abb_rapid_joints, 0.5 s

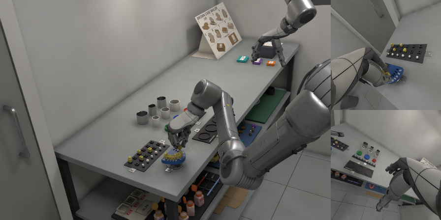R joints 57 77 -45 129 -119 80 -115, 515 -249 308, 0 0 -100, 100 0 0, 104, tips 9 -10 133, 25 112 135, 7 113 135, -11 113 131. L joints 32 7 -35 86 -13 -113 95, 637 151 81, 1 0 -100, -46 -89 0, 3, tips 16 -37 134, 17 -63 135, 7 -48 69, -11 -46 61. Torso joints 861. Base. Camera -137 938 843, 64 -60 -48, -72 -69 -8
T_ROB_R: MoveAbsJ [56.5,77.3,-44.8,128.9,-118.6,79.9,-115.3], vmax, fine, tool0;
T_ROB_R: g_MoveTo 103.7;
T_ROB_R: Set_thumb [8.8,-10.0,133.1];
T_ROB_R: Set_index [24.9,112.2,134.9];
T_ROB_R: Set_middle [6.5,112.7,135.3];
T_ROB_R: Set_ring [-11.4,113.1,131.3];
T_ROB_L: MoveAbsJ [32.1,6.9,-35.4,85.9,-13.1,-112.9,95.4], vmax, fine, tool0;
T_ROB_L: g_MoveTo 2.5;
T_ROB_L: Set_thumb [16.3,-36.6,133.9];
T_ROB_L: Set_index [17.2,-62.5,135.4];
T_ROB_L: Set_middle [7.2,-48.2,69.4];
T_ROB_L: Set_ring [-10.6,-45.5,61.4];
Set_torso [860.8];
Set_base [0.0,0.0,0.0];

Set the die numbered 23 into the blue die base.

T_ROB_R: MoveAbsJ [56.5,77.3,-44.8,128.9,-118.6,79.9,-115.2], vmax, fine, tool0;
T_ROB_L: MoveAbsJ [31.9,6.6,-35.5,84.5,-13.2,-112.2,96.2], vmax, fine, tool0;
T_ROB_L: g_MoveTo 0.0;
T_ROB_L: Set_thumb [17.1,-43.2,132.3];
T_ROB_L: Set_index [18.2,-55.8,133.4];
T_ROB_L: Set_middle [7.1,-47.6,69.9];
Set_base [0.0,0.1,0.0];
